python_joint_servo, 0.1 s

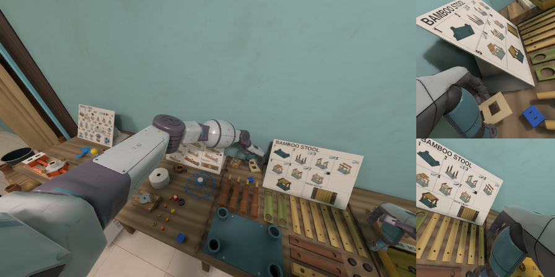R joints 21 90 -30 134 39 -65 79, 488 -428 1024, 0 0 -100, 94 -34 1, 50, tips 22 10 153, 22 106 154, 9 54 93. L joints 88 16 -108 56 117 -34 -39, 832 -41 861, 1 0 -100, -44 90 0, 53, tips 21 -19 153, 34 -92 155, 10 -92 155. Torso joints 556. Base. Camera 128 29 1551, 76 27 -60, 34 -94 0
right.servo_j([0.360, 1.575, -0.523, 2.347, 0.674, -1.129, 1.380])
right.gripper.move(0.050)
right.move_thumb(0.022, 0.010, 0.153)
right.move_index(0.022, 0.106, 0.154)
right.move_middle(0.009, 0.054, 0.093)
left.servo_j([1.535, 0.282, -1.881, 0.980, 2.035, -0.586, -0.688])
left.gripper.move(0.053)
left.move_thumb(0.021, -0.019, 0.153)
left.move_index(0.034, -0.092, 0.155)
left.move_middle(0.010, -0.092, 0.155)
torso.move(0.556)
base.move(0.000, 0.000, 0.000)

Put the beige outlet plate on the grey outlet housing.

right.servo_j([0.359, 1.573, -0.523, 2.346, 0.674, -1.130, 1.379])
left.servo_j([1.534, 0.286, -1.878, 0.979, 2.036, -0.591, -0.693])
left.gripper.move(0.038)
left.move_thumb(0.022, -0.038, 0.150)
left.move_index(0.033, -0.082, 0.153)
left.move_middle(0.009, -0.082, 0.152)
